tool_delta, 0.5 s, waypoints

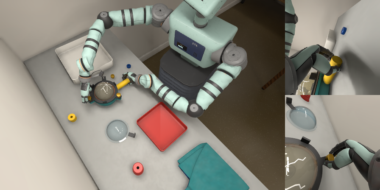R -292 891 468, 0 100 1, -24 1 -97, 25, tips 16 20 105, 17 58 105, 3 59 105. L -94 958 627, -53 85 -1, 58 35 -74, 25, tips 13 -19 104, 18 -57 105, 4 -57 105. Base. Camera 979, 1 88 48, 100 -1 0

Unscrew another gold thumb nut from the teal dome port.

R501502499499501613507t498496500i500504500m500503500 L500500499500500501485t507448463i498537477m500520491 B500500500
